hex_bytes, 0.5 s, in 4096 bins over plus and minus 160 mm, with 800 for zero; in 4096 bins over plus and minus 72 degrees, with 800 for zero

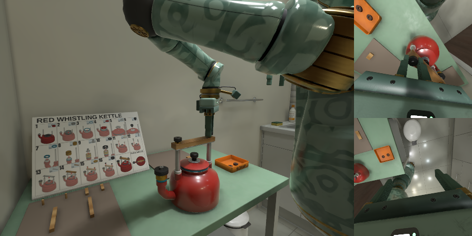R 500 -66 826, -2 100 2, 84 1 54, 110. L 114 126 555, 0 100 0, -38 0 -93, 23. Base. Camera 345, 0 13 99, 100 0 0

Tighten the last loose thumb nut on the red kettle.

8008008008008008000008007FF8007F4804912DEE800800800
